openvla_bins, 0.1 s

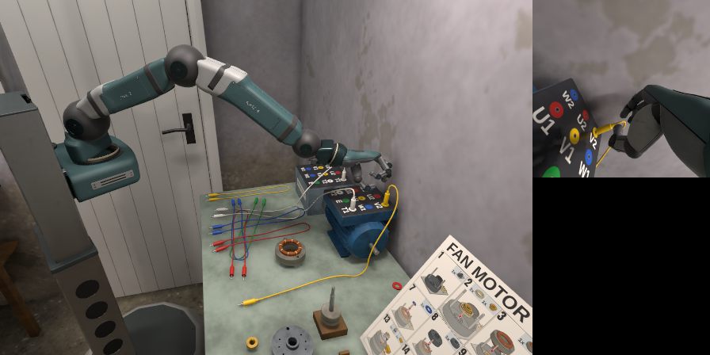R 311 23 848, 54 84 5, 84 -54 1, 7, tips 18 31 107, 18 63 108, 6 43 74. Base. Camera 657, -3 -87 -49

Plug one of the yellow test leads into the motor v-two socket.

129 129 128 141 133 132 18 128 128 128 128 128 128 128 128 128 128 128 128
